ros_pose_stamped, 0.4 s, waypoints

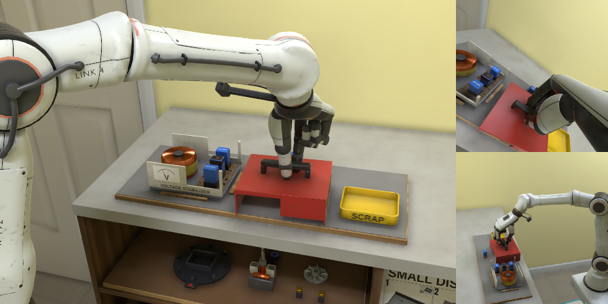R 566 -306 947, -1 1 -100, 100 -5 -1, 8, tips 21 52 176, 33 81 178, 8 81 178, -14 61 80, -31 59 72. Camera -299 -429 1462, 84 24 -48, 25 -97 -4
pose: {position: {x: 0.5659, y: -0.3065, z: 0.9473}, orientation: {x: -0.726, y: -0.687, z: 0.001, w: 0.006}}
gripper: {position: 0.0079}
thumb: {thumb_x: 0.0213, thumb_y: 0.0516, thumb_z: 0.1764}
index: {index_x: 0.0332, index_y: 0.0807, index_z: 0.1779}
middle: {middle_x: 0.0085, middle_y: 0.0809, middle_z: 0.1781}
ring: {ring_x: -0.0142, ring_y: 0.0609, ring_z: 0.0796}
little: {little_x: -0.0311, little_y: 0.0592, little_z: 0.0723}

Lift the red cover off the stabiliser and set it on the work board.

pose: {position: {x: 0.5665, y: -0.3069, z: 0.9542}, orientation: {x: -0.726, y: -0.688, z: 0.003, w: 0.004}}
gripper: {position: 0.0227}
thumb: {thumb_x: 0.0213, thumb_y: 0.0410, thumb_z: 0.1761}
index: {index_x: 0.0331, index_y: 0.0919, index_z: 0.1776}
middle: {middle_x: 0.0084, middle_y: 0.0918, middle_z: 0.1769}
ring: {ring_x: -0.0142, ring_y: 0.0599, ring_z: 0.0816}
little: {little_x: -0.0301, little_y: 0.0571, little_z: 0.0763}
